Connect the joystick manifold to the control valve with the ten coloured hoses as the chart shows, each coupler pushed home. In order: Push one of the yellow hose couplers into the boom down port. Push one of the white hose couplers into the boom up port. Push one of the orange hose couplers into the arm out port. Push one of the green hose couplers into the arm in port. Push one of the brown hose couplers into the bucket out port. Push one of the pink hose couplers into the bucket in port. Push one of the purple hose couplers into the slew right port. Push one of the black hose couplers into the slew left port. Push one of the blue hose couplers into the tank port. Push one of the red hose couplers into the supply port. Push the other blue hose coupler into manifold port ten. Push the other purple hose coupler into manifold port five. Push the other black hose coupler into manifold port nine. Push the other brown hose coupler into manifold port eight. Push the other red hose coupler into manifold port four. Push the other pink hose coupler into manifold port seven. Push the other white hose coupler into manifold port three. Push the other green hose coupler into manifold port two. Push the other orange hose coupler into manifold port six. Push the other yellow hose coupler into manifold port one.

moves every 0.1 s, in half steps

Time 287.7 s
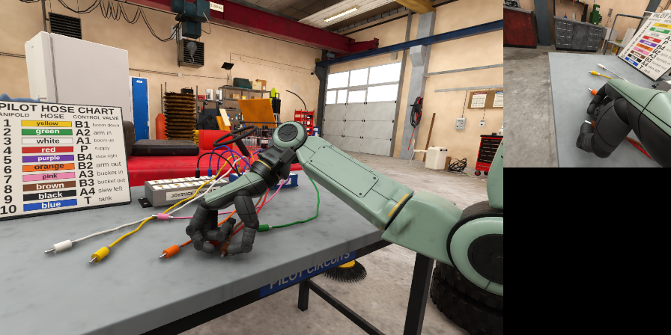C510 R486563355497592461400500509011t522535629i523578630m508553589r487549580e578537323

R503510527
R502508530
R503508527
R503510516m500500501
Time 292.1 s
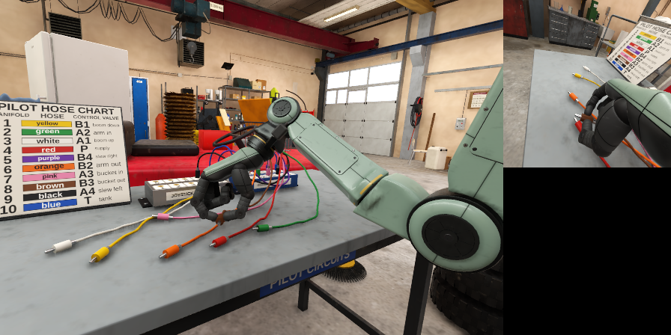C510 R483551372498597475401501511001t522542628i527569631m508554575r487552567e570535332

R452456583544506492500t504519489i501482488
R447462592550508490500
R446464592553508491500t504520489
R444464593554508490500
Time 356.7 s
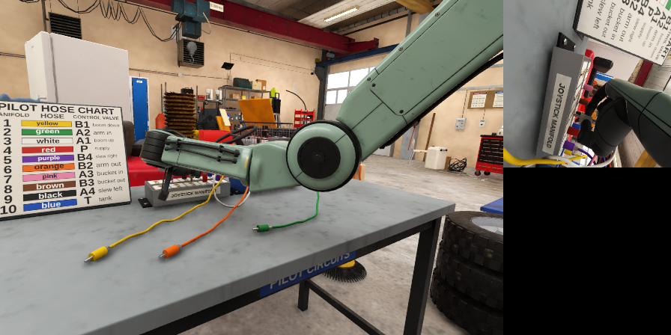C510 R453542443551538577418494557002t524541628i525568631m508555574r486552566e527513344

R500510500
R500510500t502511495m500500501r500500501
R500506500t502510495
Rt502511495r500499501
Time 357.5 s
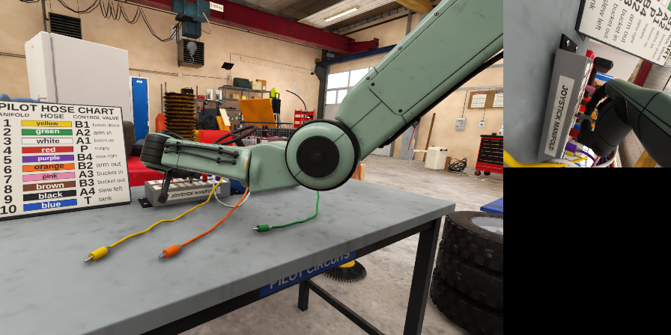C510 R452543443551538577418494557001t524541629i526568631m508555575r486552567e526512345

R502486499t503521488i502478485
R499486498t503518490i503482488
Rt502514493i502486491m500500499r500501498
R497504499t502509496i502490494
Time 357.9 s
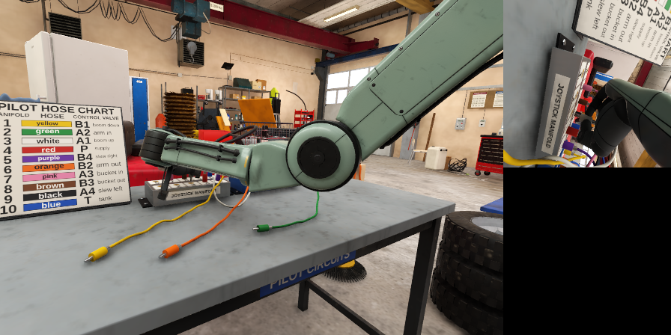C510 R452541442551538577418494557001t524541628i524568631m508555575r486552566e526513344

R498510501r500500499
R500512500r500500501
R502510499
R502506499
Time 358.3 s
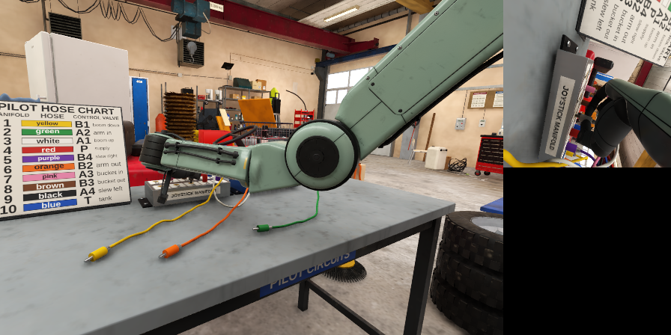C510 R452543442551538577418494557002t524541629i526568631m508555574r486552567e526512344

Ri501489494m500499501
Rt501511495i501488493
Rt502513494i502486492
Rt503517492i504484490r500499501
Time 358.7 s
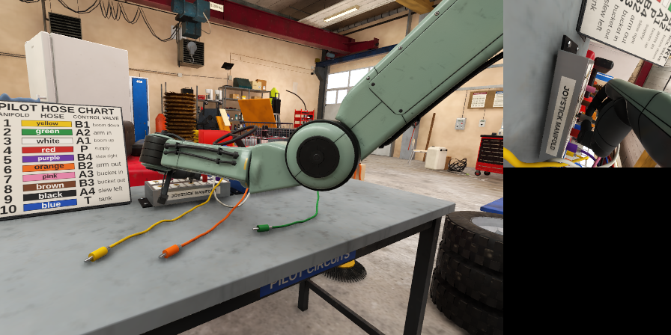C510 R452543442551538577418494557001t524541628i525568631m509554575r486552567e526512344

R501504502t503519490i504482488
R500506504t503521489i504480487
R500508504t504522488i505479486
R502512504t504522488
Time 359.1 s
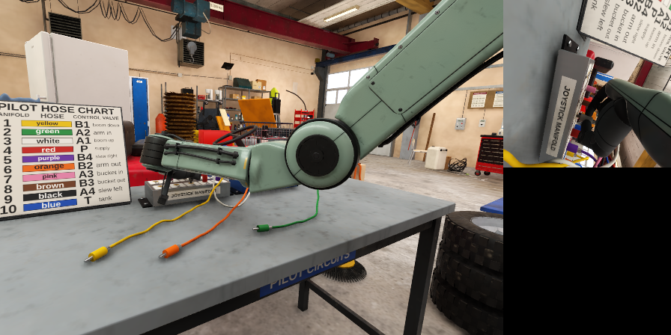C510 R452544443551538577418494557001t523541628i525568631m509554575r486551568e526512345

hold
hold
hold
hold
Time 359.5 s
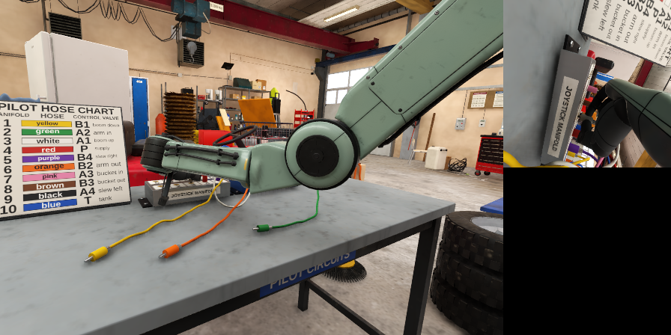C510 R452545443551538577418494557001t523541628i524568631m509554575r486551568e526512345

R501512502505500507500
R501518502507500512500t504523487i505478485
R501522502507500510500
R502524504506500508500
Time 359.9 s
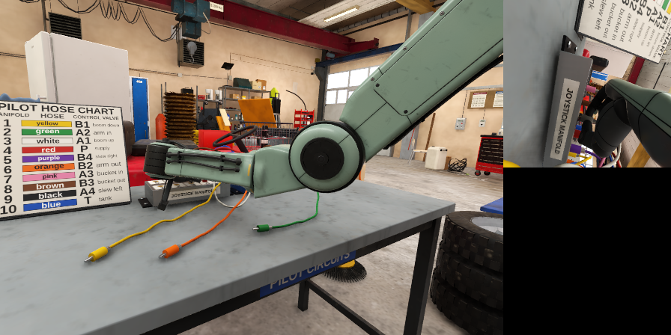C510 R452545442548538579419485556001t521541628i524568631m509554575r486551568e527513344

R502526506504500505500t504523487
R502528506503500503500
R502530506
R504530505
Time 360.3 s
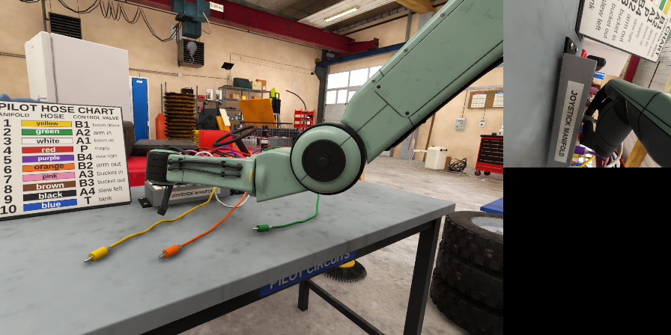C510 R452547443547537580419482556001t519541628i524568631m509554575r486551568e528514344

hold
hold
hold
R504514505495500493500
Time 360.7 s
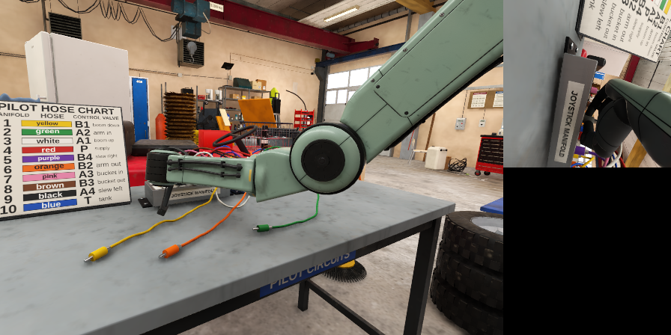C510 R452547443547537580419482556001t519541628i524568631m509554575r486551568e527513344

R502506506493500488500
R502498504492500486500
R502492504492500486500
R502492504
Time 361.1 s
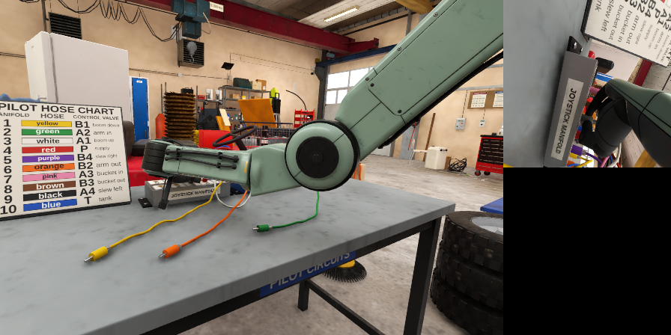C510 R452547443550538578418494557001t522541628i525568631m509554575r486551568e526512345

hold
R501494502500500500500
hold
Rt502518491i503483490
Rt500506497i501494497
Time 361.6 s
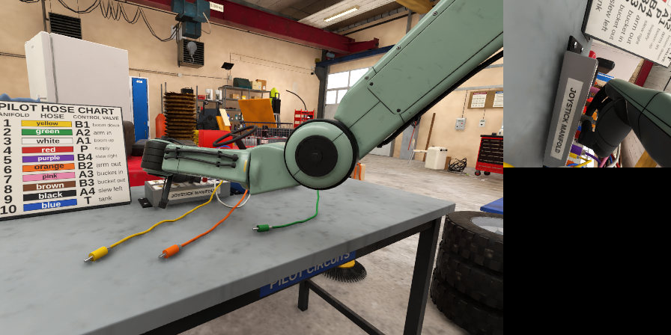C510 R452546443551538578418494557001t522541628i525568631m509554575r486551568e526512345

Rt500499500i499500500
Ri500501500
Rt500499500i500501500
hold
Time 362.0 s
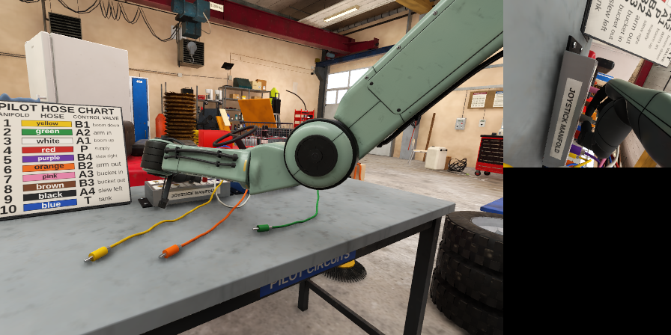C510 R452546443551538578418494557004t522539629i525570631m509554575r486551568e526512345

Rt499497499i499502499
Rt499493500i498508499m500499504r500499503
Rt500492501i498510499m500499507r501498507
Rt501497501i499507500m500500507r501497508
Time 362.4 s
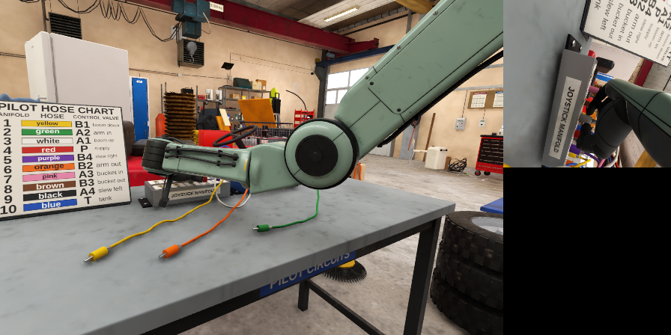C510 R452546443551538578418494557013t521533629i523577630m509553579r486550571e526512345

Rt501501500i500501500m499500507r500498508
Rt500504499m499500507
Rr500500503
hold
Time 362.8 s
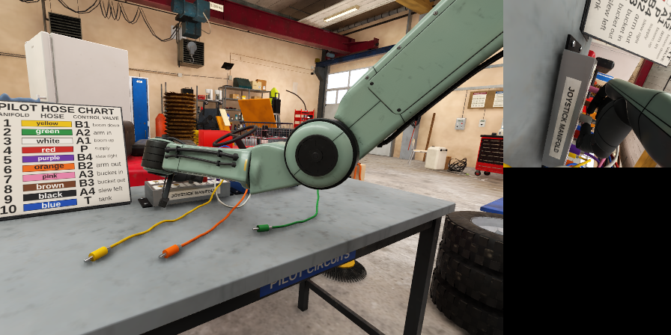C510 R452546443551538578418494557012t522535628i523578630m508552588r486548579e526512345

Rm500500502
Rr500500501
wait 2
R498494494
R494488485
R491476473497502503500
